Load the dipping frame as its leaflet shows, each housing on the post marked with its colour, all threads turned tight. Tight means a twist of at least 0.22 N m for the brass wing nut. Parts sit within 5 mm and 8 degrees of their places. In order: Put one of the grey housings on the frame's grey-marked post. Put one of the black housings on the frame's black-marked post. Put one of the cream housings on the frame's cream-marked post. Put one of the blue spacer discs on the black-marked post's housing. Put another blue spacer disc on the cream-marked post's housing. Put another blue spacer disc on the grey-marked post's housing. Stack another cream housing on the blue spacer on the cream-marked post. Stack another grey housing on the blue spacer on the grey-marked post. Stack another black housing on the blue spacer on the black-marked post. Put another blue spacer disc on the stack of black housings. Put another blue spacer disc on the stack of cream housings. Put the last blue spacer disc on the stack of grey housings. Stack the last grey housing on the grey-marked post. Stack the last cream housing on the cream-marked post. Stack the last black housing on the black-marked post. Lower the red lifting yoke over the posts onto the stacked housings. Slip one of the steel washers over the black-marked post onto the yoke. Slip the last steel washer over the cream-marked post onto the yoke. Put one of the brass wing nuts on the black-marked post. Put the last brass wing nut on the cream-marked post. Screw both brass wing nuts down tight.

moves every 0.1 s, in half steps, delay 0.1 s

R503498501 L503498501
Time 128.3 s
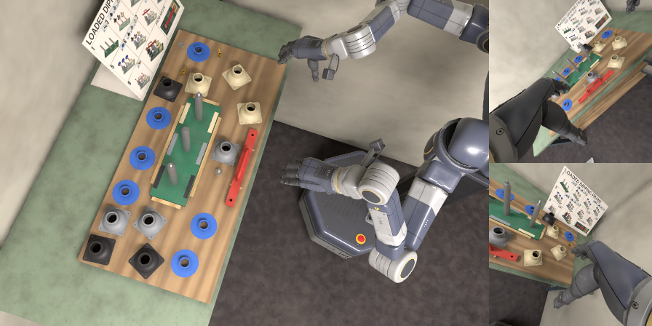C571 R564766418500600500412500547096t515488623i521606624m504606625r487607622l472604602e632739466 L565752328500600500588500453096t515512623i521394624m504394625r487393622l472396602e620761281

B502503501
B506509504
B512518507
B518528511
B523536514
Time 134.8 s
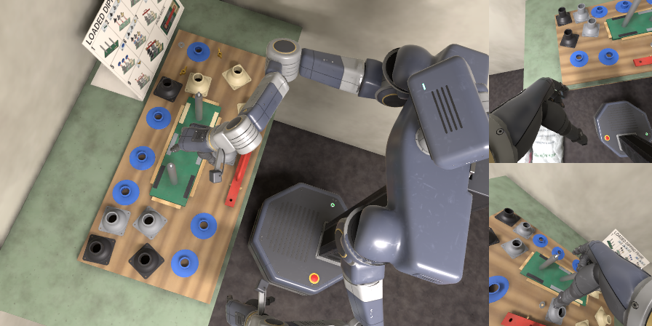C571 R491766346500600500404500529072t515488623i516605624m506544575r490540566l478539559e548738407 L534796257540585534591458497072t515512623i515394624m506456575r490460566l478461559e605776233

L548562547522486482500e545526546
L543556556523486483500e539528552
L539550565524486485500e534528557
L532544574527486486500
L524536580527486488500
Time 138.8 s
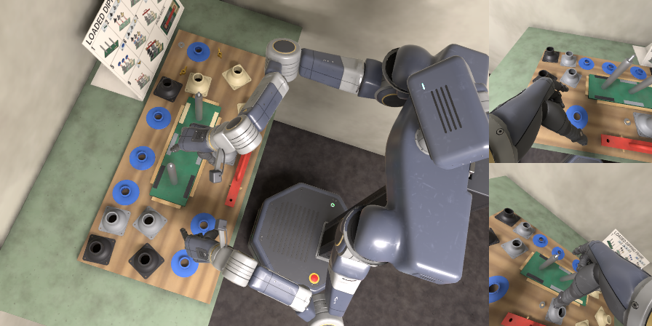C571 R491766346500600500404500529072t515488623i515605624m506544575r490540566l478539559e548739407 L499798302510579561596476515072t515512623i515394624m506456575r490460566l478461559e582790246

L515522476492496493500e511484478
L516520478493496495500e511486483
L515516481493498495500e510490485
L511512487495498496500e505492488
L509510491496498497500e504492491
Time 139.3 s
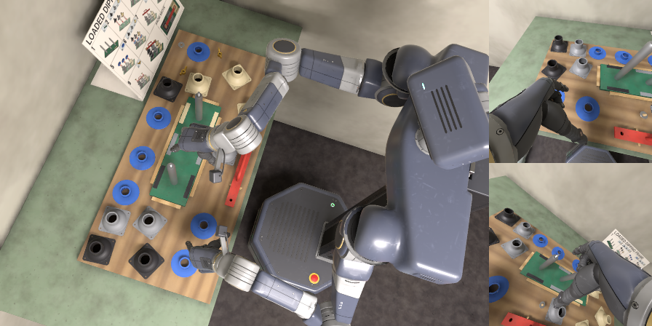C571 R491766346500600500404500529072t515488623i515605624m506544575r490540566l478539559e548738407 L502805296513582556594472520072t515512623i515394624m506456575r490460566l478461559e586786241

L508506494
L505502497497500499500
hold
hold
hold
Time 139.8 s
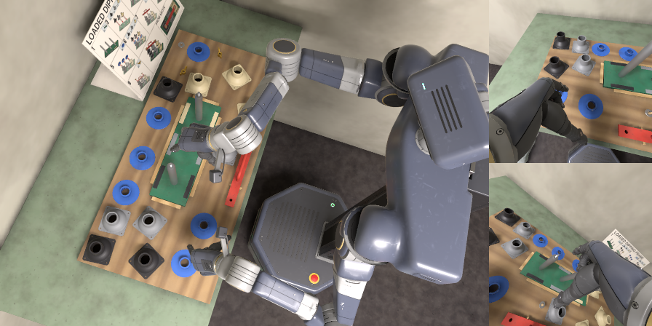C571 R491766346500600500404500529072t515488623i516605624m506544575r490540566l478539559e548738407 L503806294514583554593471521072t515512623i515394624m506456575r490460566l478461559e587785240

hold
L504498503
L506496503
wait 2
R516520517493504504500t500502501i500498501 L473500501499498503500t500498501i500502501
R528546532486510507500t500510501i500490501 L443502499498496505500t500490502i500510502
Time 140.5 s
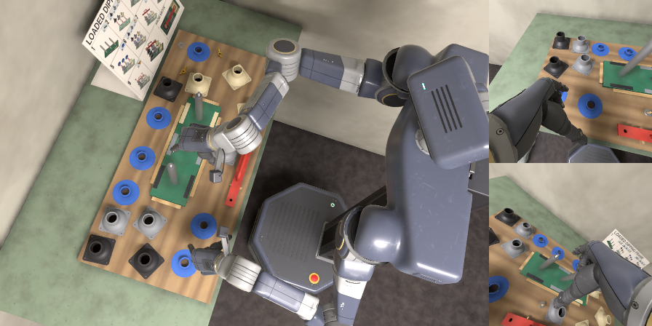C571 R492768347499600498405500530071t515488623i516605624m506544575r490540566l478539559e549741409 L501806294513583554593472522072t515512623i515395624m506456575r490460566l478461559e585785240

R536564547482514509500t500512501i500488501 L420504499497494508500t500488501i500512501
R542574555479516511500t500513501i500488500e556576572 L408506497497494511500t500487501i500511500e434484494
R548578556477516512500i500488500e572580573 L403506497497494511500e430478496
R547576554477516512500t500504499i500493500e585584563 L402504495498492513500i500509499e431480502
R547578554477516512500t500503498i500494500e597582555 L402504495496492514500t500497498i500505500e434480508
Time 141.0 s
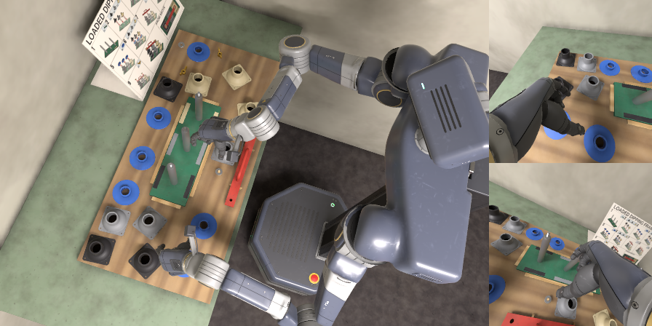C571 R502788361487597479411497545046t515504625i516586625m506544575r490540566l478539559e566762427 L475808293503585552594480527048t515496625i516411625m506456575r490460566l478461559e567780239

R549578554476516510500t500508499i500495500e611580548 L402504495496492514500t500493499i500506500e432478513
R547578554476516510500t500503500i500493500e625574536 L402504495498492513500t500498500i500505500e434476517
R545576551479516511500t500518499i501478497m501500497r500500498l501500498e630564524 L402504495497492511500t500483499i501521498m500500498r500500498l500500498e435474523
R538562541482514509500t500501500i500499500m501500500r500499500l501500500e613546513 L402504495495492512500t500496500i500502500m500501500r500500499l501500500e434474528
R530546532486510507500t500501500i499506501r500500501e584528505 L402506495496492514500t501484498i501512498m500500499r500500499l501500499e434472533
